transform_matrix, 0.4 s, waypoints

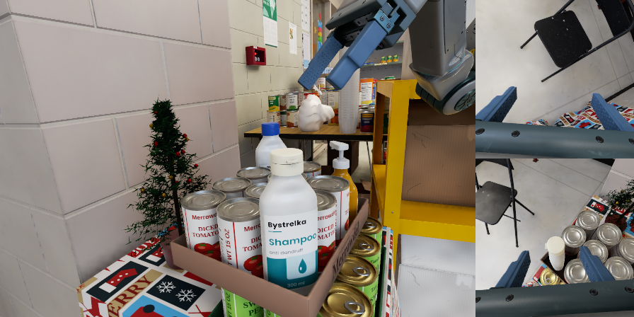R 511 -375 435, 65 -13 -75, -19 -98 1, 73. L 757 228 400, 54 -17 -82, 21 -92 33, 110. Camera 735 -82 430, -32 -91 -25, -93 35 -8
right matrix: 0.739 -0.190 0.646 0.511 -0.139 -0.982 -0.130 -0.375 0.659 0.007 -0.752 0.435; gripper: 0.073
left matrix: 0.816 0.211 0.539 0.757 0.352 -0.920 -0.172 0.228 0.460 0.330 -0.825 0.400; gripper: 0.110

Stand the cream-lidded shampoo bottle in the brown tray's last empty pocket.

right matrix: 0.740 -0.189 0.646 0.510 -0.137 -0.982 -0.130 -0.374 0.659 0.007 -0.752 0.441
left matrix: 0.815 0.211 0.540 0.756 0.352 -0.920 -0.172 0.229 0.460 0.331 -0.824 0.401
